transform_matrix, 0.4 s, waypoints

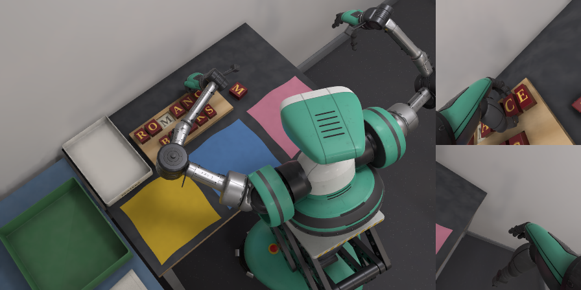R 495 -348 180, 0 0 -100, 100 0 0, 96, tips 15 -12 123, 21 106 124, 4 106 125, -13 107 122, -28 104 102. L 620 190 36, -4 15 -99, -98 -21 1, 45, tips 15 -17 124, 24 -77 125, 7 -77 125, -10 -43 56, -22 -42 51. Base. Camera -265 517 1520, 40 -18 -90, -47 -88 -4
right matrix: 0.000 1.000 -0.001 0.495 1.000 0.000 0.000 -0.348 0.000 -0.001 -1.000 0.180; gripper: 0.096; thumb: 0.015 -0.012 0.123; index: 0.021 0.106 0.124; middle: 0.004 0.106 0.125; ring: -0.013 0.107 0.122; little: -0.028 0.104 0.102
left matrix: 0.203 -0.978 -0.039 0.620 -0.967 -0.207 0.149 0.190 -0.154 0.007 -0.988 0.036; gripper: 0.045; thumb: 0.015 -0.017 0.124; index: 0.024 -0.077 0.125; middle: 0.007 -0.077 0.125; ring: -0.010 -0.043 0.056; little: -0.022 -0.042 0.051
base: 0.000 0.000 0.000

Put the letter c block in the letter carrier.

left matrix: 0.203 -0.978 -0.038 0.620 -0.967 -0.207 0.150 0.190 -0.154 0.007 -0.988 0.036; gripper: 0.055; thumb: 0.015 -0.011 0.124; index: 0.024 -0.083 0.126; middle: 0.007 -0.083 0.125; ring: -0.010 -0.043 0.058; little: -0.022 -0.041 0.052
